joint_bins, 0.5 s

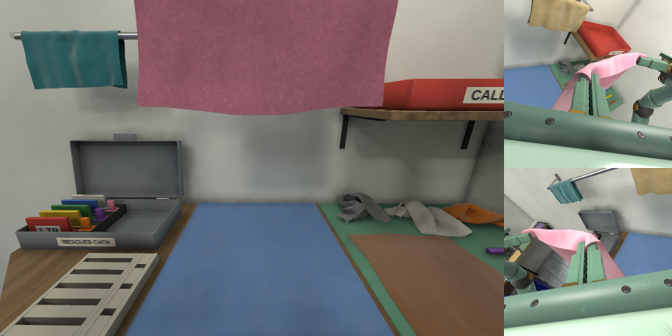R joints 158 23 -37 67 -129 114 -3, 549 -111 565, 64 70 -31, 63 -71 -31, 2. L joints 164 29 -53 71 -109 99 6, 538 97 564, 64 -71 -29, -64 -70 30, 2. Torso joints 37. Base. Head 0 17. Camera 323 0 343, 96 0 -30, 0 -100 0

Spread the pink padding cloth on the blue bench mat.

128 128 128 128 128 128 128 0 128 128 128 128 128 128 128 0 128 128 128 128 128 128
